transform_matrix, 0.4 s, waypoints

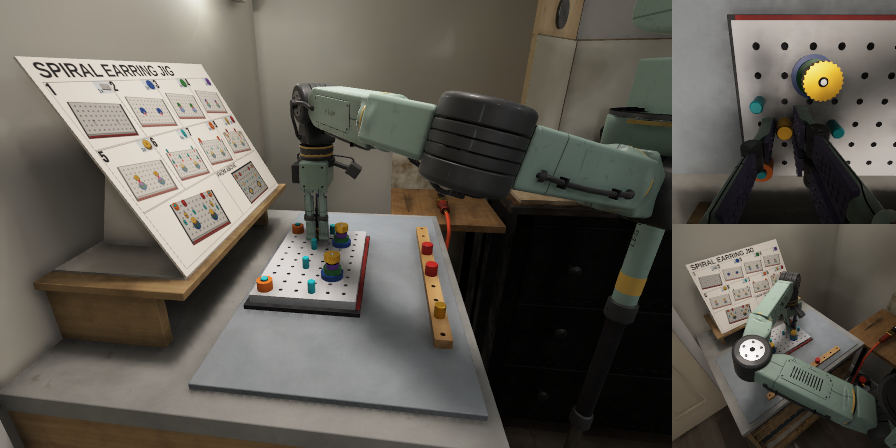R 739 -90 51, 0 0 -100, 0 100 0, 18. Base. Camera 601 588 345, 14 -91 -38, -99 -14 -1
matrix: -1.000 -0.004 0.001 0.739 -0.004 1.000 0.000 -0.090 -0.001 0.000 -1.000 0.051; gripper: 0.018
base: 0.000 0.000 0.000

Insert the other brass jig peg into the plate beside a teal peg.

matrix: -1.000 0.007 -0.002 0.739 0.007 1.000 0.000 -0.090 0.002 0.000 -1.000 0.056; gripper: 0.025
